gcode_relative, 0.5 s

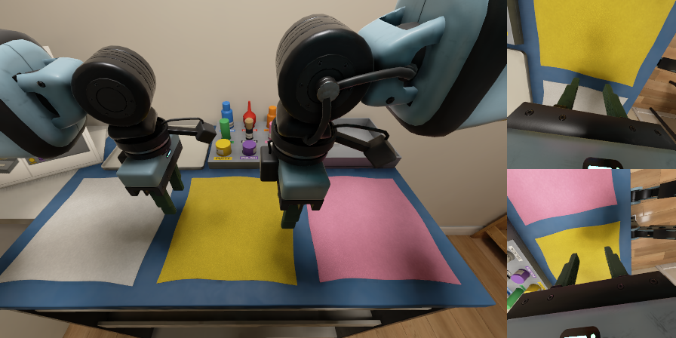R 399 -53 122, 1 1 -100, -100 0 -1, 48. L 444 153 89, 0 0 -100, -100 0 0, 45. Base. Head 0 45. Camera 219 0 388, 71 0 -71, 0 -100 0

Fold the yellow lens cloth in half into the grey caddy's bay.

T1 G91 G1 X14.3 Y-6.9 Z-21.6
T2 G91 G1 X0.8 Y-2.6 Z-10.7
